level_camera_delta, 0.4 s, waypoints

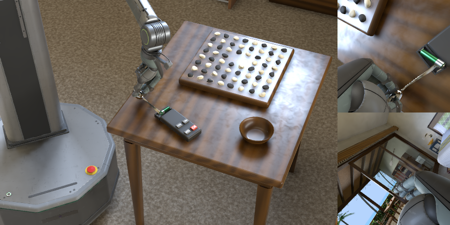R -573 770 757, 96 -14 -23, -25 -14 -96, 114, tips 18 -13 147, 25 124 148, 5 125 149, -15 125 145, -33 123 122. L -136 1273 1410, -62 72 -30, -46 -65 -61, 0, tips 20 -49 146, 27 -65 148, 8 -65 147, -12 -51 67, -26 -49 60. Camera 1316, -2 70 72, 100 2 0

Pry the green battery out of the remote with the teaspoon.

R500500500 L502496493498494501500t505473487i498510496m499512494r500500500l500500500
